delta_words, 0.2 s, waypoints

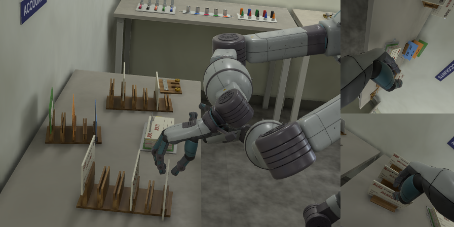R 62 782 1311, -21 98 0, -98 -21 6, 15, tips 21 40 153, 34 75 154, 9 76 154. L 161 765 1663, -63 -46 62, 61 -80 2, 22, tips 21 -37 153, 29 -79 154, 6 -79 155. Base. Camera 907, 4 42 91, 100 -8 0

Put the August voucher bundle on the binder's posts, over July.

R down 15 open 1t500500500i499500500m499500500 L right 0 open 1t500500500i500500500m500500500 B500500500
